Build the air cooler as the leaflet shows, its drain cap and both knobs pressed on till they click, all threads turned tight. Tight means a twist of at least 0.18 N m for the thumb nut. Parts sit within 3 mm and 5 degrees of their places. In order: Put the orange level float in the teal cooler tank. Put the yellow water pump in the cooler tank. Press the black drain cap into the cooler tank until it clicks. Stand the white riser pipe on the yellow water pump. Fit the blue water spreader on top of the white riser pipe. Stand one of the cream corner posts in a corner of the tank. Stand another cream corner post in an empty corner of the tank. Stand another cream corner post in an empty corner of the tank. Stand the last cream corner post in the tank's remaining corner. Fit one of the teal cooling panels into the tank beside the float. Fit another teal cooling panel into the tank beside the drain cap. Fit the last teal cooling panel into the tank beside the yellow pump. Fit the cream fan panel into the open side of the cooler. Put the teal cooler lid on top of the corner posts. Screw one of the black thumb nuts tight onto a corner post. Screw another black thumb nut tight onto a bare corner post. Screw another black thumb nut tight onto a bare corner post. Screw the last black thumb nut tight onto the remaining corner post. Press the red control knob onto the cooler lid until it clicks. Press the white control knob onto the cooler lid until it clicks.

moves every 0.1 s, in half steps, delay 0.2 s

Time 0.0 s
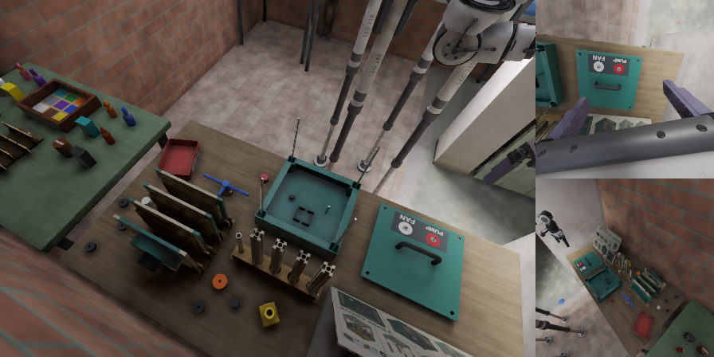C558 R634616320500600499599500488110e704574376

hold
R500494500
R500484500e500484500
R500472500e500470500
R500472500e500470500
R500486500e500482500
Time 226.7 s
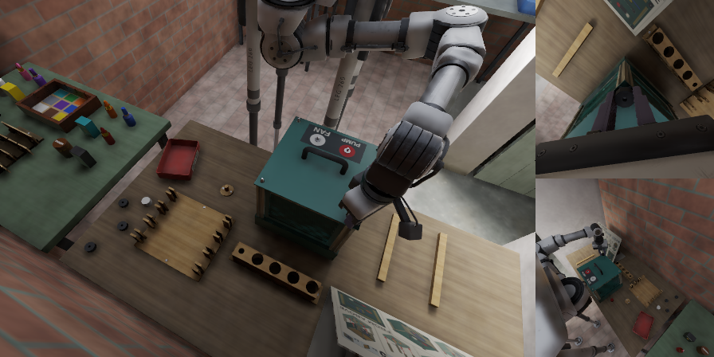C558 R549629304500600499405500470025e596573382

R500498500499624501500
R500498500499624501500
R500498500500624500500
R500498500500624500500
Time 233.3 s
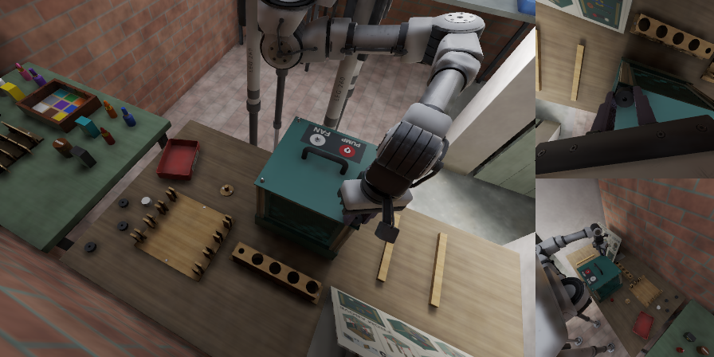C558 R549629304500600499401500513026e596576382

R500500500500624500500
R500500500500622500500
R500500500500622500500
R500500500500624500500
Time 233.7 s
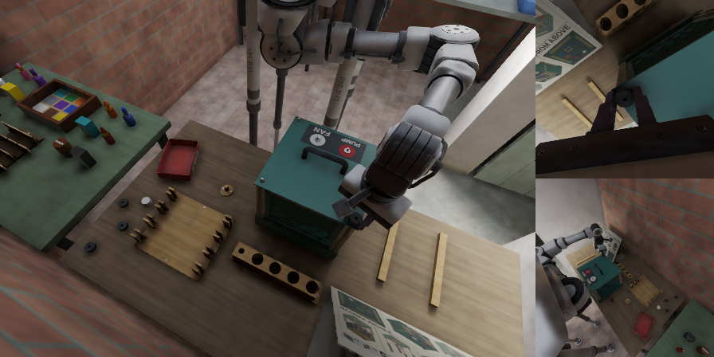C558 R548629304500600499448501585026e597581381

R500498500500624500500
R500498500500624500500
R500498500500624500500
R500498500500622500500e500486503
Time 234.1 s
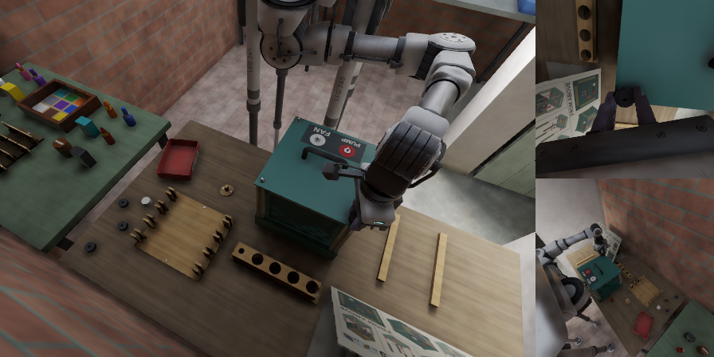C558 R548629304501600499533500594026e597584380

R500498500500622500500
R500498500500624500500
R500498500500624500500
R500498500500624500500
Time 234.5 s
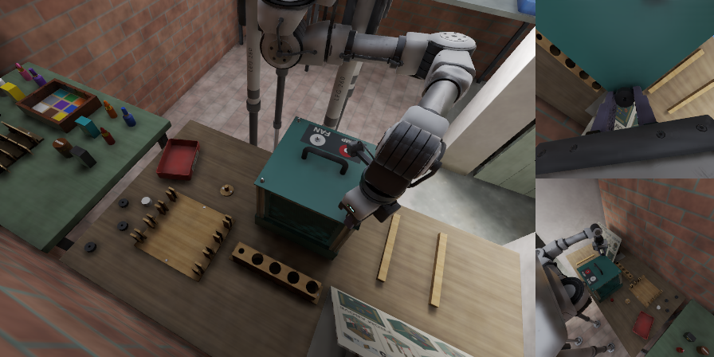C558 R548629304501600499594500534026e597584380

R500498500500614500511
R500498500500574500500
R500498500500530500500
hold
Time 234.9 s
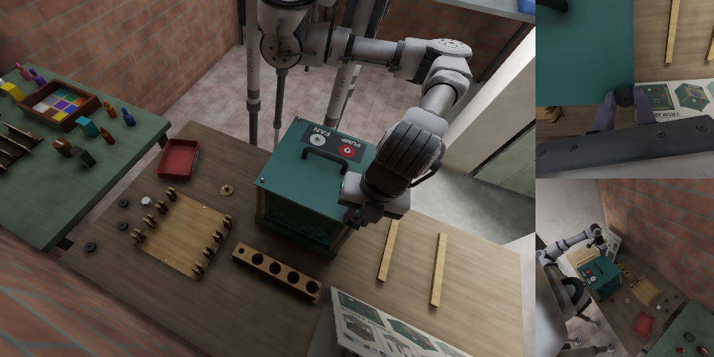C558 R549629304500600499592499461026e597587380

hold
hold
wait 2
R500502500501452501500
R500502500501404501500
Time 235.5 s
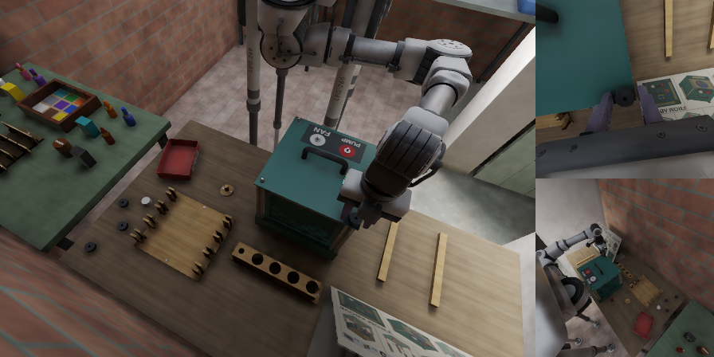C558 R549629304500600499591499459037e597587380

R500500500500382500500
R500500500500382500500
R500500500500380500500
R500500500500380500500
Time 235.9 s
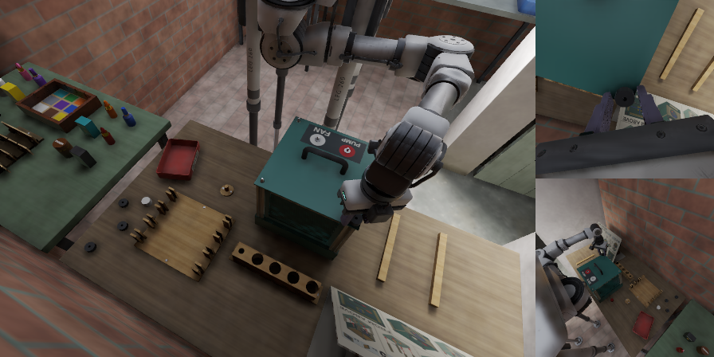C558 R548629304500600499595500532037e597584380

R500500500500380500500
R500500500500380500500
R500500500500380500500
R500500500500380500500
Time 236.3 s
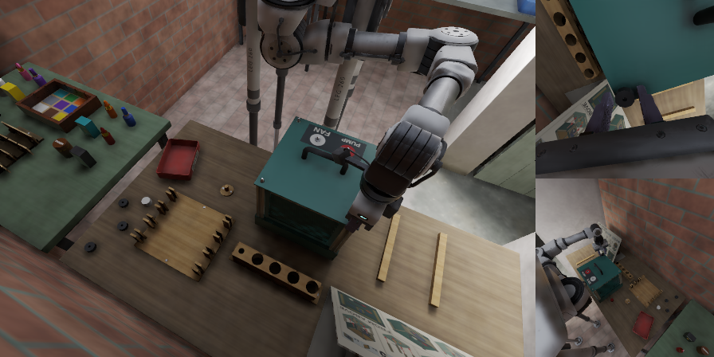C558 R549629304500600499537501593037e597580381

R500500500501380501500
R500500500500380500500
R500500500500380500500
R500500500500380500500
